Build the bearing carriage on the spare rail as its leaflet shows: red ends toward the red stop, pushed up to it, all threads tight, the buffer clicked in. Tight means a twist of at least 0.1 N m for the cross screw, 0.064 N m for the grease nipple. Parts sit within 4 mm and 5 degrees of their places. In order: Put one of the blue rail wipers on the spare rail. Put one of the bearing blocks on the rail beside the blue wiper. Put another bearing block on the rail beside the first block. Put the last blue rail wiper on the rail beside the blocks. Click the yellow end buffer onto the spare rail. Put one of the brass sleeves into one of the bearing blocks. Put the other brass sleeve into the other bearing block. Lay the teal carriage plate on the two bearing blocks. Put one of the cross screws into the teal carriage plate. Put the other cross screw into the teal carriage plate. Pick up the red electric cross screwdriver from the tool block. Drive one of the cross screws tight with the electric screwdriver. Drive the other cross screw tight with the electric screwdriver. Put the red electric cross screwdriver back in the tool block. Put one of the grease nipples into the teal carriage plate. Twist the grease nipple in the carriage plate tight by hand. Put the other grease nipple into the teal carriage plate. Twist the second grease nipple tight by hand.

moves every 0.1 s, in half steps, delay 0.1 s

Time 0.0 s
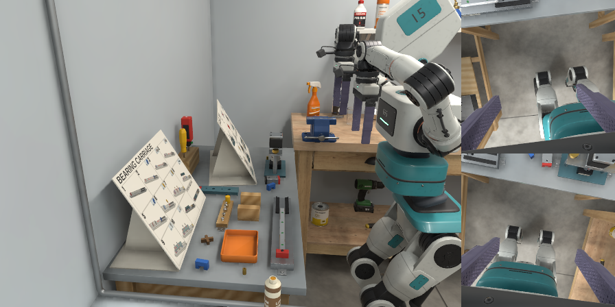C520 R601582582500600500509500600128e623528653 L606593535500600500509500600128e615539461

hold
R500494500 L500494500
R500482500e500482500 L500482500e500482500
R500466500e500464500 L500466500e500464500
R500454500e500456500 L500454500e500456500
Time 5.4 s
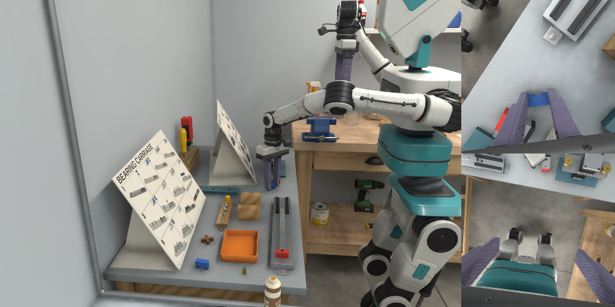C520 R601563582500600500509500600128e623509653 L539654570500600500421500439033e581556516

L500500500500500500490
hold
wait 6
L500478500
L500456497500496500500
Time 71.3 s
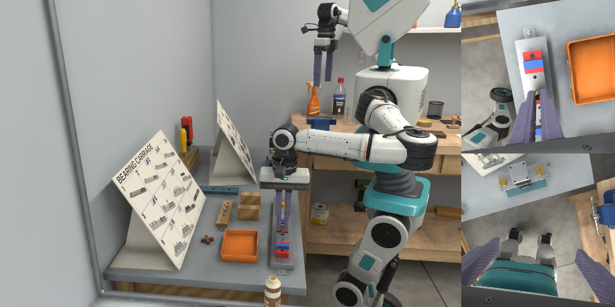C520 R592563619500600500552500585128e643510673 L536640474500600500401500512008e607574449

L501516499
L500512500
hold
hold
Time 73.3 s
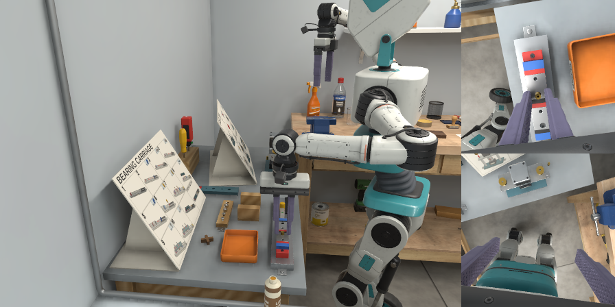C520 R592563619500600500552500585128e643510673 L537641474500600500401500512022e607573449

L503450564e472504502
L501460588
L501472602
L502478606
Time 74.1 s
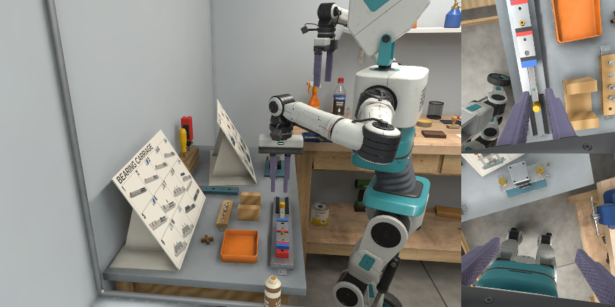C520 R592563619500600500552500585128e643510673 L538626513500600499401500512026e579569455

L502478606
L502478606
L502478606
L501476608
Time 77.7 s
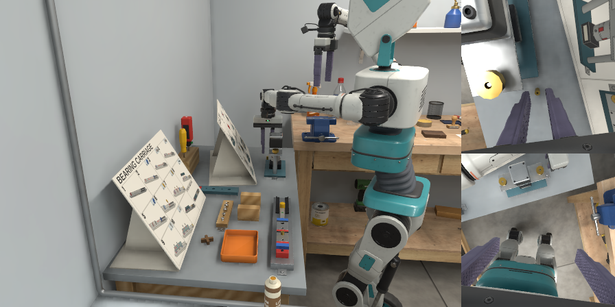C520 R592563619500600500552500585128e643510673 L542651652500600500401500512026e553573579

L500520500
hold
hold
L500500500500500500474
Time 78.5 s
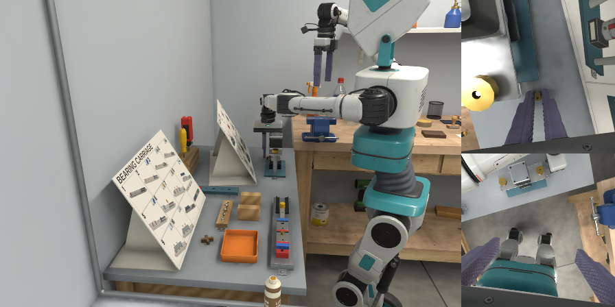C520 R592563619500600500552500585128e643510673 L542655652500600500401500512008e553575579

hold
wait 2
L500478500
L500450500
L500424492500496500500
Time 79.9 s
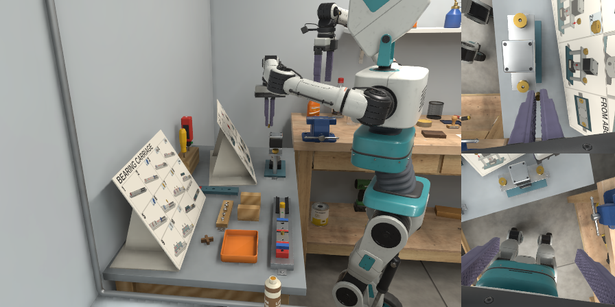C520 R592563619500600500552500585128e643510673 L542608635499600501400499495008e542550560

L498486397499472499500
L498500391499470499500
L499506390499470499500
L500516391499470499500e486504394
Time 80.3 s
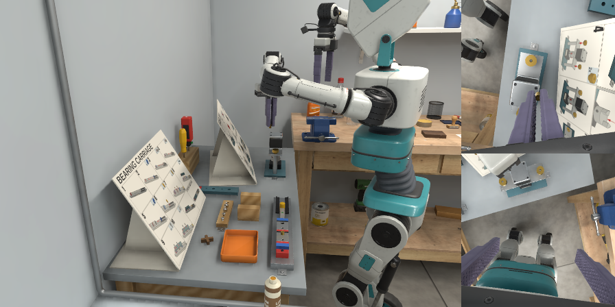C520 R592563619500600500552500585128e643510673 L541606611499600501404499474008e535549536

L499522392497470497500e495506397
L498526394497470497500
L498528394499470499500
L499530392499470499500
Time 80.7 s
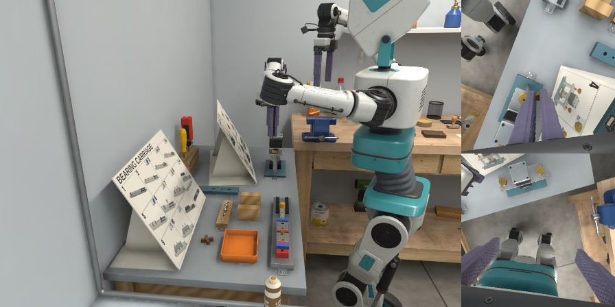C520 R592563619500600500552500585128e643510673 L540611588499600501412500452008e535551513

L498530394499470499500
L498530394499470499500
L499530395499470499500
L499530395497472500500
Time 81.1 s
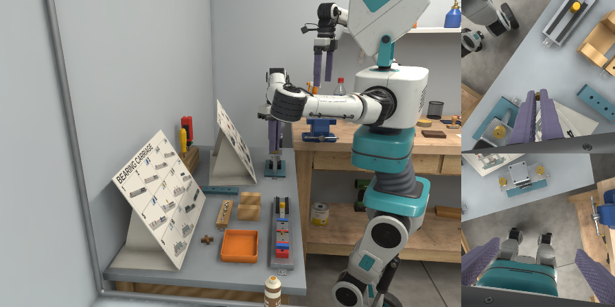C520 R592563619500600500552500585128e643510673 L540618564500600501425500433008e543558489

L499530395497472500500
L498528394499470499500
L498526394499470499500
L499528395497472500500
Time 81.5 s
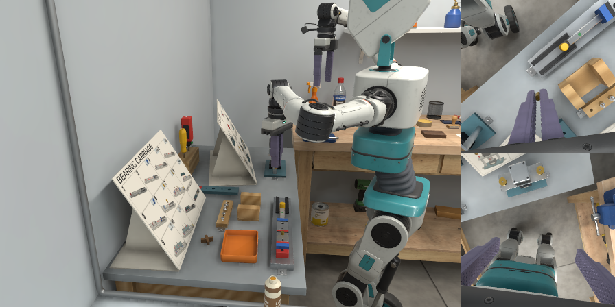C520 R592563619500600500552500585128e643510673 L539624541500600501442501418008e559565468

L499528395497472500500
L499528395499472499500
L498526394499472501500e598528455
L498526394499470501500e597528462
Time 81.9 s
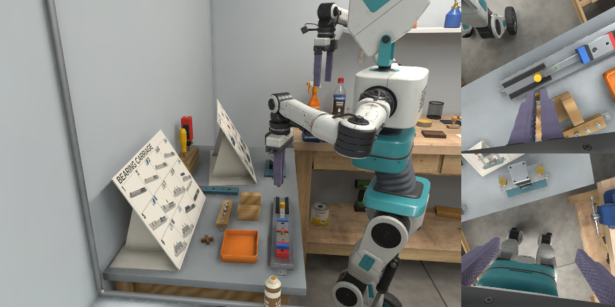C520 R592563619500600500552500585128e643510673 L539630517500600500461500408008e580570455

L498528397500470500500
L498528397497472500500
L499526404497474500500
L500528428499480501500
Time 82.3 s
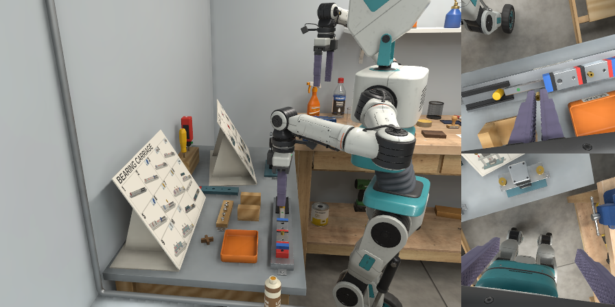C520 R592563619500600500552500585128e643510673 L539636495500600500482500402008e599573450

L501528455499488501500e527510499
L498518480e508506500
L497506494500498500500e499502501
L500500500
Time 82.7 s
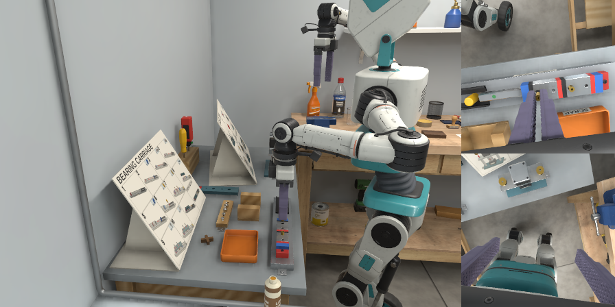C520 R592563619500600500552500585128e643510673 L538640489500600500488500401008e603574450

hold
hold
hold
L500506500
L501514501
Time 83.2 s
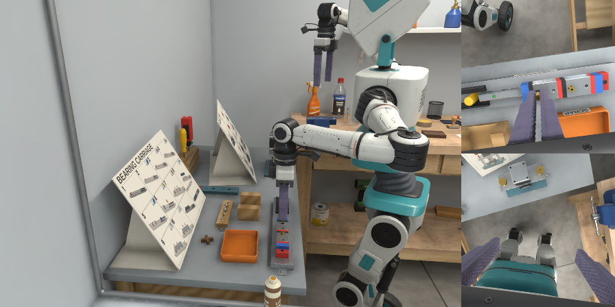C520 R592563619500600500552500585128e643510673 L539641489500600500488500401008e603575450

L500516500
L499512501
hold
hold
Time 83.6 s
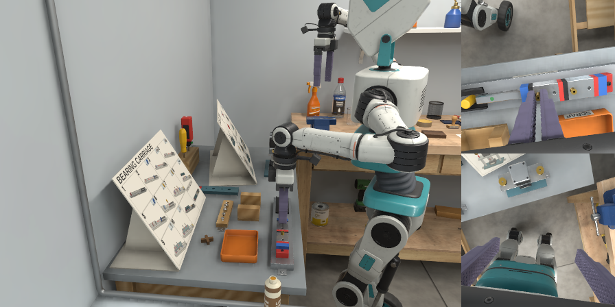C520 R592563619500600500552500585128e643510673 L539644489500600500488500401008e603574450

hold
L500504500
L500506500
L500504500
hold
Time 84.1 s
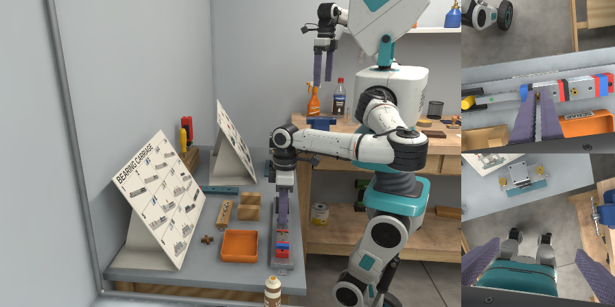C520 R592563619500600500552500585128e643510673 L538644489500600500488500401008e603574450

hold
L500500500499500499514
hold
L500500500500500500500
hold
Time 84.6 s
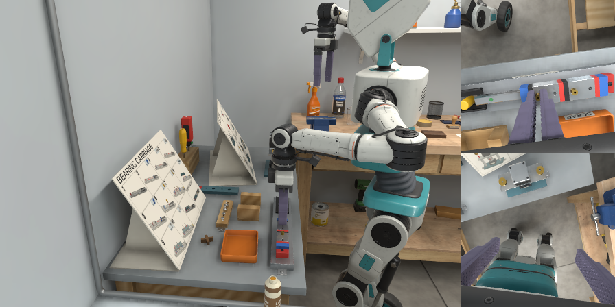C520 R592563619500600500552500585128e643510673 L538644489500600499488499401019e602574450

hold
hold
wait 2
L500480500
L497462503500500500540
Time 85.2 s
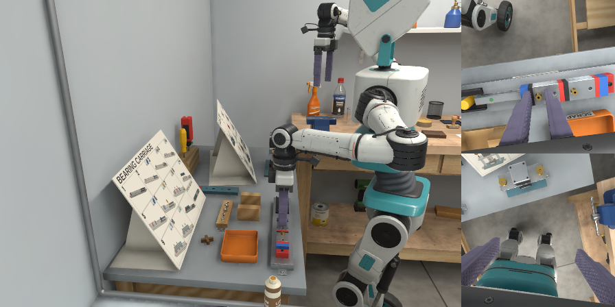C520 R592563619500600500552500585128e643510673 L538643489500600500488500401022e602574450

L481464527500500500540
L461476554500500500540e428494511
L445488570500500500540e408492520
L441498577500500500540e403488527
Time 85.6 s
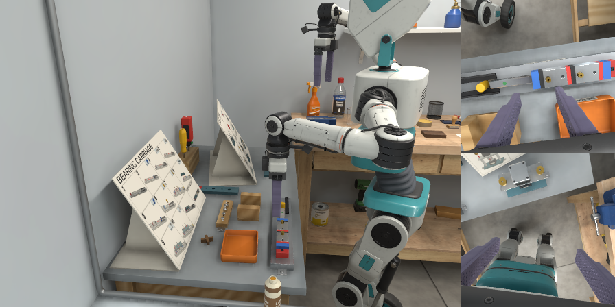C520 R592563619500600500552500585128e643510673 L531637499500600500488500401062e589573452

L441502580500500500540
L441504580500500500540
L441504580501500501533
L441504580
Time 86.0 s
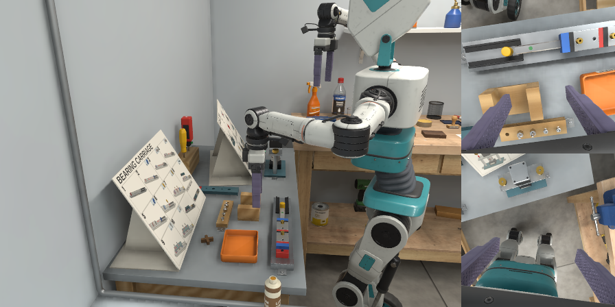C520 R592563619500600500552500585128e643510673 L518638517501600499488499401102e568568461

L439504578
L439502578
L441504580
L441506580
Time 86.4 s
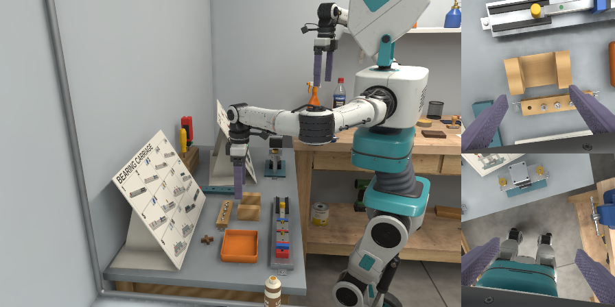C520 R592563619500600500552500585128e643510673 L505638534501600500488500401103e551565476

L439508578e441488582
L439510578501502501500
L441516577
L448524570
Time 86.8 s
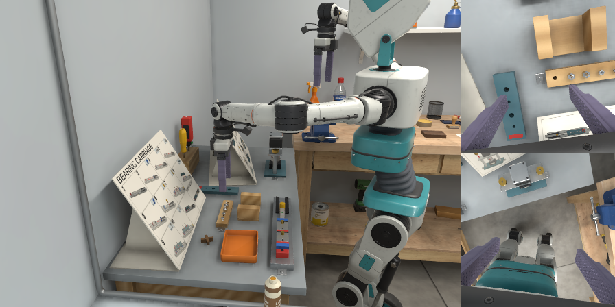C520 R592563619500600500552500585128e643510673 L492641552501600500487500401103e539564495

L461528549
L477528528500500503500
L490518510
L499506501
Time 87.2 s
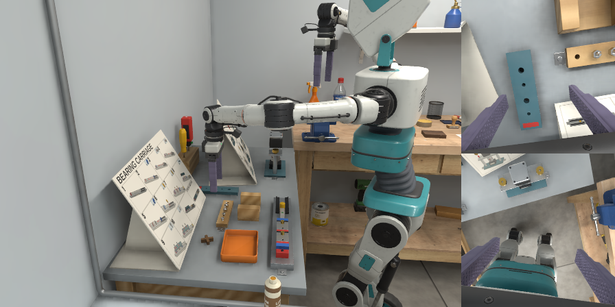C520 R592563619500600500552500585128e643510673 L486646560500600500487500401103e535566505

hold
hold
hold
hold
L500518500
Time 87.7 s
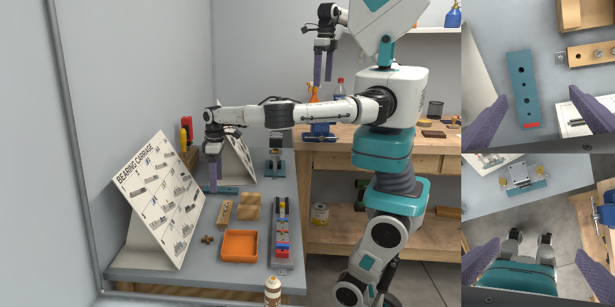C520 R592563619500600500552500585128e643510673 L486647560500600500487500401103e535566505

L500536500
L500542500
L500534500
L500520500
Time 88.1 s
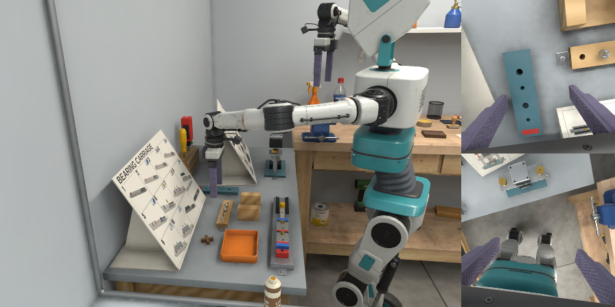C520 R592563619500600500552500585128e643510673 L486654559500600500487500401103e535569506

hold
hold
L500500500500500500460
L500500500500500500460
L500500500500500500460
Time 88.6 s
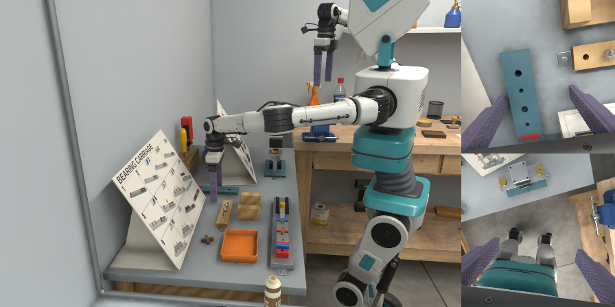C520 R592563619500600500552500585128e643510673 L486655559500600500487500401103e535570506

hold
L501500499500500500460
L500500497500500500460
L500500500500500500460
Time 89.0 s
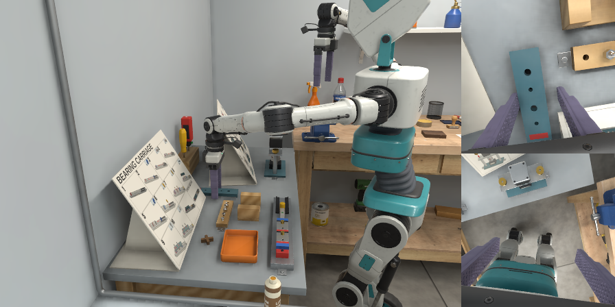C520 R592563619500600500552500585128e643510673 L486655559500600500487500401063e535570506

L500500500500500500460
L500500500500500500460
L500500500500500500490
L500500500500500500490
L500500500500500500490
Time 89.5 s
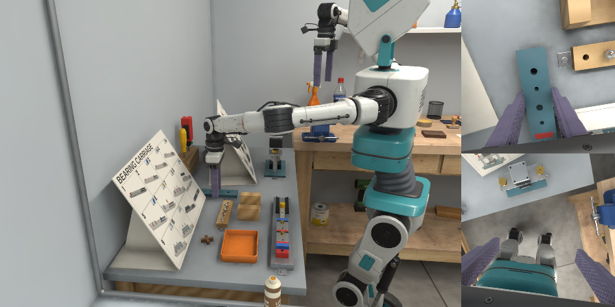C520 R592563619500600500552500585128e643510673 L486655559500600500487500401044e535570506

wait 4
L500478500
L500452500
L500420500
L503402494500496500500
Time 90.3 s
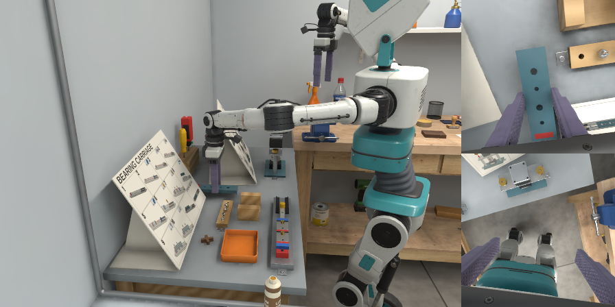C520 R592563619500600500552500585128e643510673 L486646559500600500487500401044e536566504

L517416472500484500500
L535444447499470499500e525474440
L547474424499460499500e538490419
L555496413501452499500e548504409
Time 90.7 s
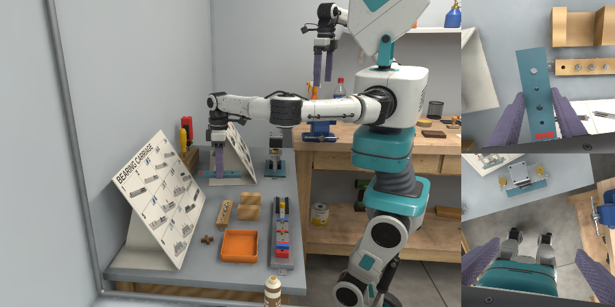C520 R592563619500600500552500585128e643510673 L492632549499600500508500400044e541561491

L558506408500450497500e557510409
L560506409500450497500
L560506409499448499500
L558506408499448499500
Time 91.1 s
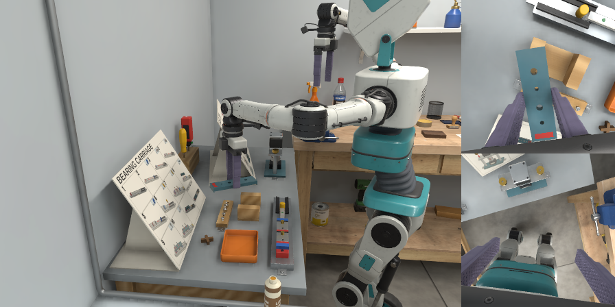C520 R592563619500600500552500585128e643510673 L505634529499600500545500411044e555564472

L558506408500450497500
L560506409499450499500
L558506410499450499500
L558506410499450499500e594528454
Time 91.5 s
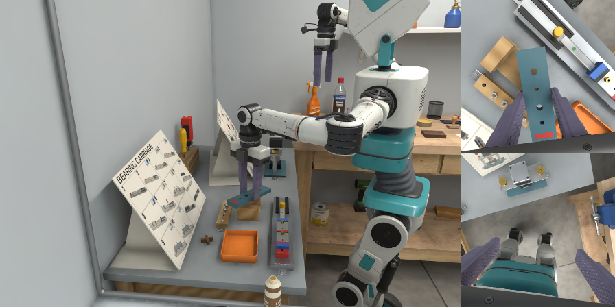C520 R592563619500600500552500585128e643510673 L517635511500600500573500431044e569568461

L560506409499450499500
L557506409500450500500
L557506409500450497500
L554506415499452499500e589520486
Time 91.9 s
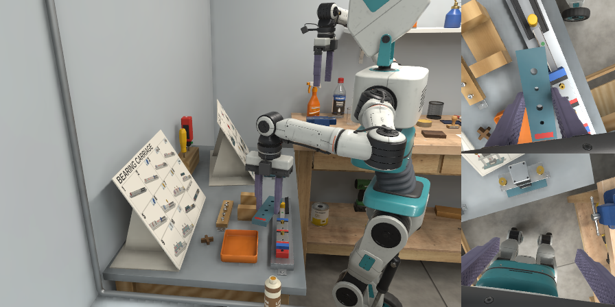C520 R592563619500600500552500585128e643510673 L531637488500600500595500469044e596574450

L542512437499464499500e568516493
L526518461500480500500e538510499
L510512482499492499500
hold
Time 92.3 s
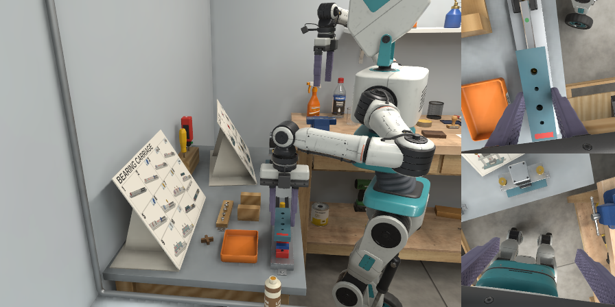C520 R592563619500600500552500585128e643510673 L537640478500600500599500487044e607577450

hold
L500506500
L499514499
L497514500
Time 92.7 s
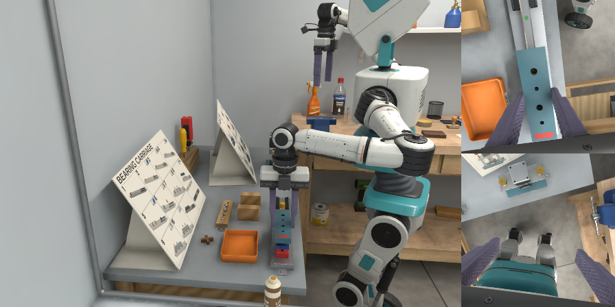C520 R592563619500600500552500585128e643510673 L537642478501600500599499487044e606577450

L499510501500498503500
hold
L501500501500500500500
L500498500
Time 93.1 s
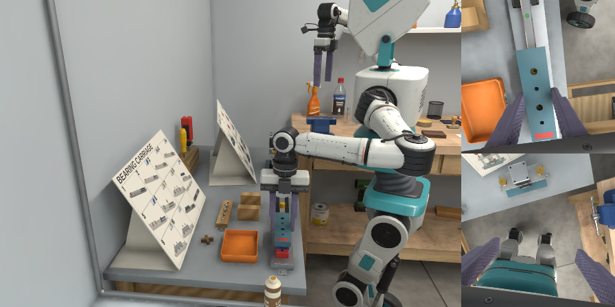C520 R592563619500600500552500585128e643510673 L537643478500600500599500488044e607577450

hold
hold
hold
L500504500
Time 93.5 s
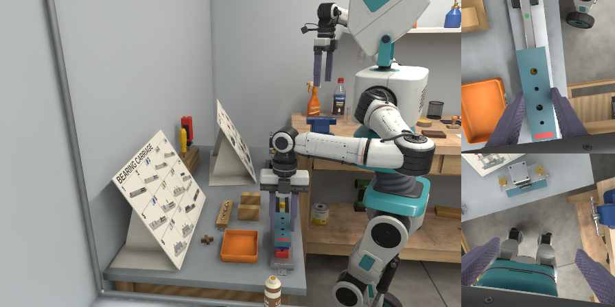C520 R592563619500600500552500585128e643510673 L537643478500600500599500488044e606577450

L500510500
L500508500
hold
hold
L500504500500500500512
